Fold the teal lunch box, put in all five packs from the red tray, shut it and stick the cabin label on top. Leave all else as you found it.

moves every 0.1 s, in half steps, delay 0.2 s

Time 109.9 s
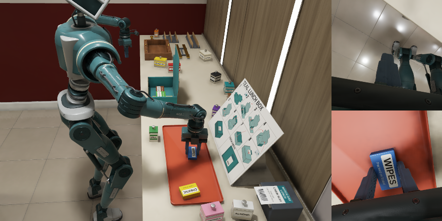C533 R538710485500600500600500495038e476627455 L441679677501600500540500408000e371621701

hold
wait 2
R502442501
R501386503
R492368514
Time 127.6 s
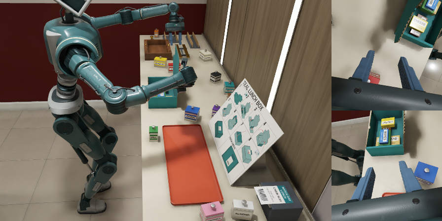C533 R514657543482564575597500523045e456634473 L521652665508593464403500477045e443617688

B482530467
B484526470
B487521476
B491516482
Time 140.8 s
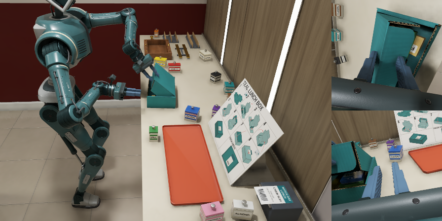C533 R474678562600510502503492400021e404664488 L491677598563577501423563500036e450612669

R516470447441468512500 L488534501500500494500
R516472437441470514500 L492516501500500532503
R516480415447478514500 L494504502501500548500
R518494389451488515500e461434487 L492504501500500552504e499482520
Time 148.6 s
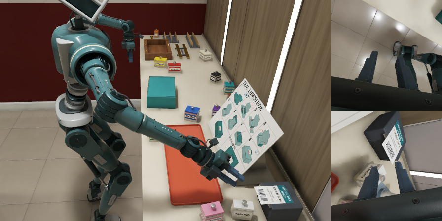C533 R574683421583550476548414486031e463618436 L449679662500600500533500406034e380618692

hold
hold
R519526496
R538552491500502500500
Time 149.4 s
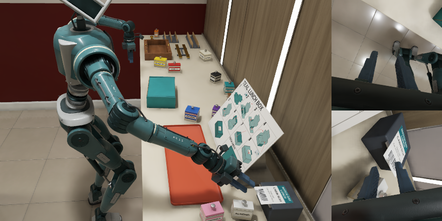C533 R584691419583550476548414486031e471630437 L450679661500600500535500406034e380618689

R517500496
R505496498500500500474
R503494499
R503492499
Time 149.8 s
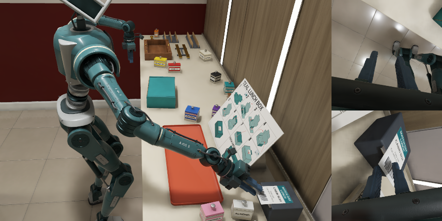C533 R590692418583550476548414486017e476635441 L450679661500600500535500406034e380618689

R501498498
R498504499
R496506499501502503500
hold
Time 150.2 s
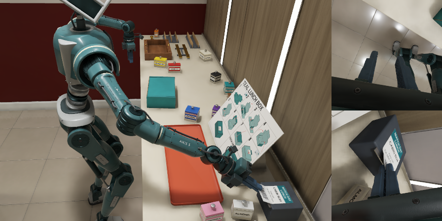C533 R591689418584549476547413487001e476635441 L449679661500600500535500406034e380618689

hold
R487490499501502498500 L549496485497524492500
R478474502499502491500 L598494469494548487500
R476462506498502489500 L616492461493558484500
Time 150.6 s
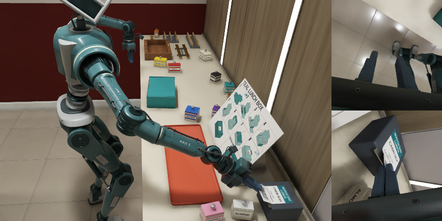C533 R591689418584549476547413487001e476634441 L449679661500600500535500406034e380618689

R480458507497500490500 L614492460492560482500
R478454507497500490500 L613492462492560482500
R475452514498500489500 L614492460494558483497e592492489
R466450549499498487500 L614492460494558483500
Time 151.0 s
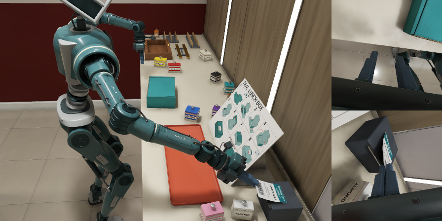C533 R587682419587543474541410489000e470628436 L472677654510599492495493400034e400617690

R457454584500496489500 L613490462492558482500
R456472609500496494500 L611492462492558482500
R461492622501494498500 L612492460492558482500
R466502626502494501500 L612492460492558482500
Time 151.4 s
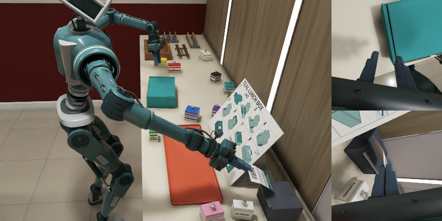C533 R579672429590535475534406491000e467612434 L497676646516597481453491412031e420617686

R466502626500494500500 L610492461492558482500
R466502626499494502500 L607492462494558483500e592514433
R468500623501494503500 L602492464494554483500e590508423
R468500623502494501500 L565494476495534490500
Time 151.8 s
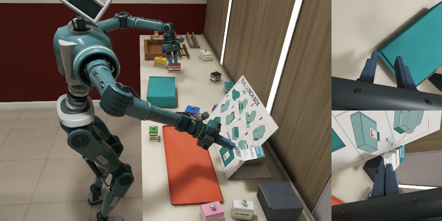C533 R571671456591534478533406492000e467612435 L521674637517593467419494442031e440621676

R467502624500492500500 L523498492500512496500
R465498628500492500500 L504498501
R464498627500494500500
R466500626500494500500
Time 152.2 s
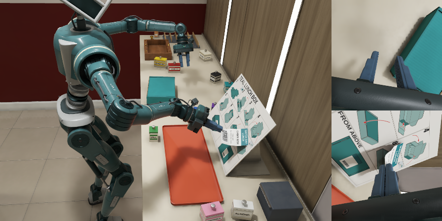C533 R564671483592535482535406494000e469628436 L535673632514591460406499465031e453622665

R465502628500494500500
R465500628500494500500e541596587
R464498626500494500500
R464498627502494501500
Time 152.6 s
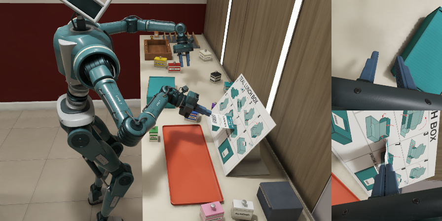C533 R556671510592536486535407495000e476654448 L535673632515591461407500464031e453622665

R464500626502494501500
R466500626500494500500
R465500628500494500500
R464500626500494500500e519524617
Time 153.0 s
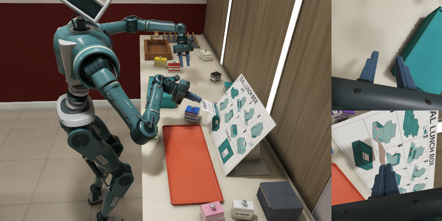C533 R548670538593536490536407496000e484670471 L535673632515591461407500464031e453622665

R462500625500494500500e514514615
R465500624500492500500e505508615
R465500624e497504613
R464500626502494501500e492496615
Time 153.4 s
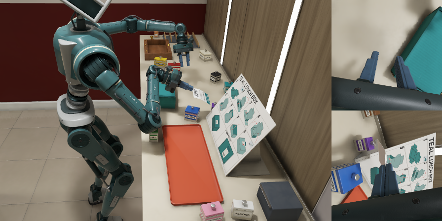C533 R540670566593536494536407498000e489676498 L535673632515591461407500464031e453622665

R464500626502492501500
R465500624
R464498621500494500500
R476498579
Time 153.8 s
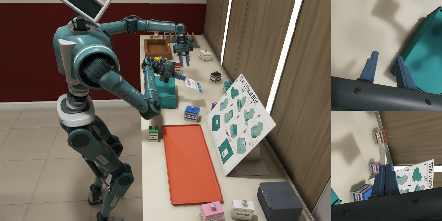C533 R533670593593537498537407500000e487675523 L535673632515591461407500464031e453622665

hold
R502502501501498503500
hold
hold
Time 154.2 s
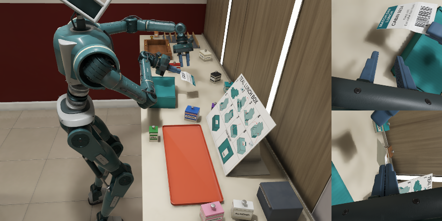C533 R528670610593537500537407501000e483672538 L535673632515591461407500464031e453622665

hold
hold
R501502498
R503502499 L498500499
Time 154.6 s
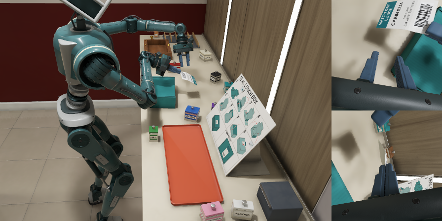C533 R528670610593538501538407501000e483672538 L535673632515591461407500464031e453622665

hold
R501500498
hold
hold
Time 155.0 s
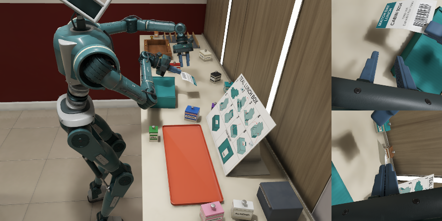C533 R528670610593538501538407501000e483673538 L535673632515591461407500464031e453622665

hold
B498504497
B494509492
B491514487
B488519484
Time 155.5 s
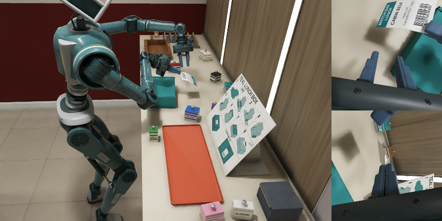C533 R528671610593538501538407500000e482673538 L534673632515591461406500465031e453622665

B486523480
L500500500 B484527477
B482530474
B480532472
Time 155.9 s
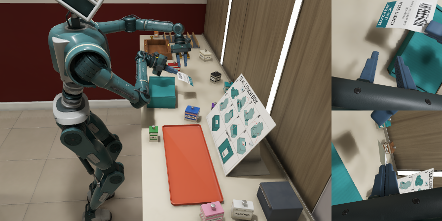C533 R522671609593538496538407498000e474673539 L530673631513591460405500470031e451622669

B479535469
B478537468
B478538467
B477538467
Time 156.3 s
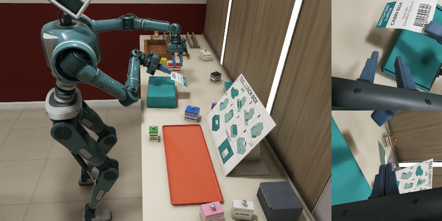C533 R513670609592538488537407495000e460673544 L523673630509591459402500478031e447622674

B478537467
B479535469
B480534471
B481532473
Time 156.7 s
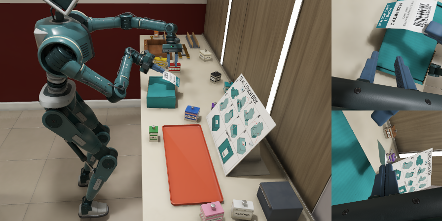C533 R503670610590538478537407491000e444673551 L515673630505591458401500488031e444622682

B482529475
B484525478
B487520482
B490516486
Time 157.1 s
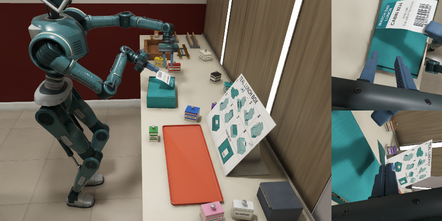C533 R495670612588538471536407488000e430673558 L509673631501591458400500496031e442622688

B493512490
B496507493
hold
hold
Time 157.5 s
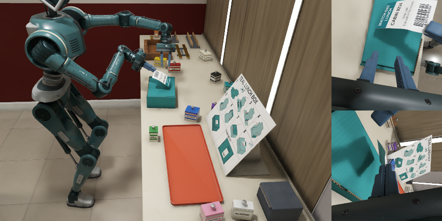C533 R492670613587538468535407487000e424673562 L505673632500591458400500500031e441622692

hold
hold
R500520498486490500500 L500502476
R500542496474482500500 L502504450
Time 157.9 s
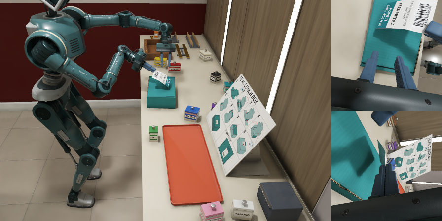C533 R492670613587538467535407487000e423673562 L506673631500591458400500501031e441622692

R500546494478486502500 L504506438
R498538498488494502500 L504506440
R498534502496498500500 L502506442
R498530500 L502506442
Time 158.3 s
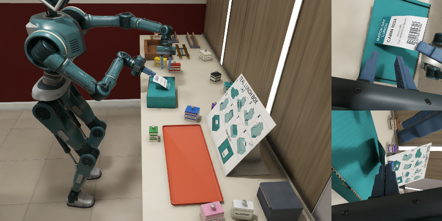C533 R492678612589534470536407503000e422674558 L506674621499591458400500501031e443622686

R496530498504500500500 L504508442500502500500
R494530498506500500500 L504514446e506498452
R494530500506500500500 L502532458
R494526502506500500500 L502546474
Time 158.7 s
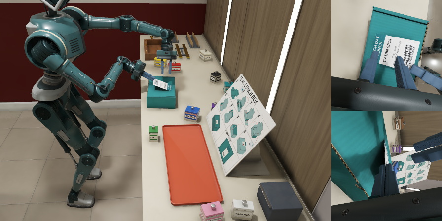C533 R491685612589534471536407503000e420676557 L507676608499591458400500502031e446624675

R496516502 L502556490
L502554498
L500534500
hold
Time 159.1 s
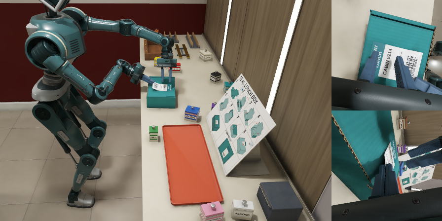C533 R490690612589535472536407500000e418679556 L507686604499591458400499502031e446627668

hold
hold
hold
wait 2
R498498502
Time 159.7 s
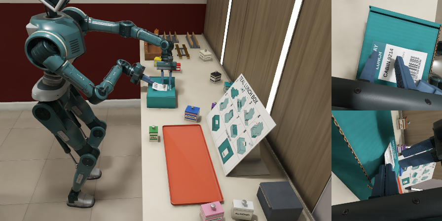C533 R490690612589535472536407500000e418679556 L507689603499591458400500502031e446630668

hold
hold
hold
L502512500500500502500
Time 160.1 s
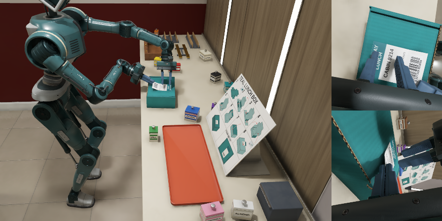C533 R490689612589535472536407500000e418679557 L507689604499591458400500502031e446630668

L502524502500500504500
L502530502500500506500
L504526502500500506500
L502518500
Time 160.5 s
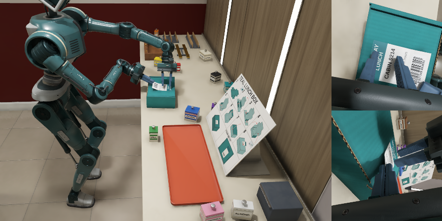C533 R490689612589535472536407500000e418679557 L507692604497591458400498502031e446631666

hold
hold
R500498502500500500514
R498494502500500500510
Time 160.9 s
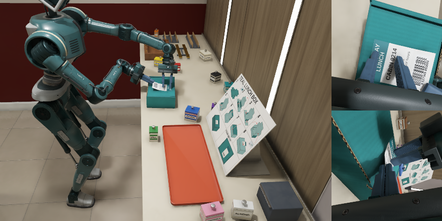C533 R490689612589535472536407500000e418679557 L508694604496590458400496502031e445633663

R484488504
R468484502502500504503e496498498 L500512500
R470484476508504510500
R484486440514510518508 L502512500500500498500
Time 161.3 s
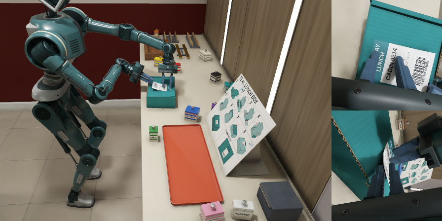C533 R487687613589535472536407500010e418679557 L508694604496590458400496502030e446633663

R494486406520514526500 L502514502500500490500
R500482386524516534507 L500510502500500482500
R514480378526516538500 L498492500500500492500
R528478384526516538507 L490474500502500508500
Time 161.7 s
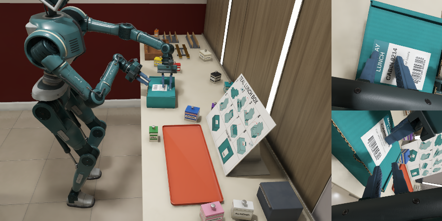C533 R484684598581551471549414485024e416680549 L508694604501590457400502502031e445633665

R532476390524514536500 L464468500
R528478402520510534506 L432480502e494482570
R530476400520512536500 L434500504500500504500e490488562
R534474392522512538500 L460518502498500508500e496506522
